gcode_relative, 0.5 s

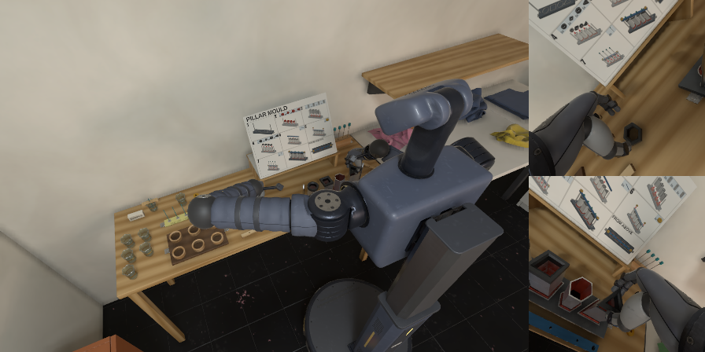R 453 -167 141, 0 0 -100, 100 0 0, 35, tips 16 22 124, 25 72 125, 6 72 125, -10 43 56, -22 42 51. L 501 274 96, 0 -1 -100, -94 33 0, 61, tips 15 -9 124, 23 -85 125, 7 -84 125, -10 -40 66, -21 -39 60. Base. Camera -286 486 1097, 66 -20 -72, -37 -93 -8

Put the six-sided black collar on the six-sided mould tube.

T1 G91 G1 X0.0 Y0.0 Z0.0 A0.0 B0.0 C0.0 S20.9
T2 G91 G1 X0.5 Y7.0 Z-44.6 A0.2 B0.0 C-0.2 S60.4
